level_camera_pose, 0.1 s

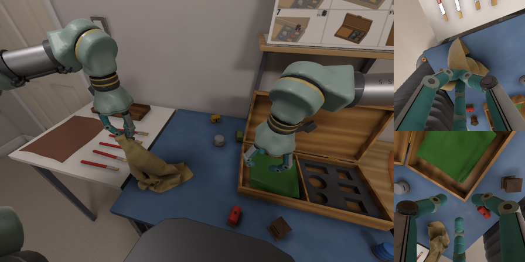R 187 354 290, 5 99 17, -26 17 -95, 46, tips 0 -31 146, 27 15 147, -27 15 147. L -216 313 362, 0 100 0, 9 0 100, 0, tips 0 6 148, 6 -3 148, -10 -4 147. Base. Head 15 40. Camera 525, 0 64 76, 100 0 0
R547588323505599517474517405046t500500500i500500500m500500500 L446578341500600500509500600000t500500500i500500500m500500500 B500500500 E500500

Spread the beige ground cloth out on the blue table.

R547589323505599517474517405046 L440585342500600500509500600017t500480488i477513483m523513484
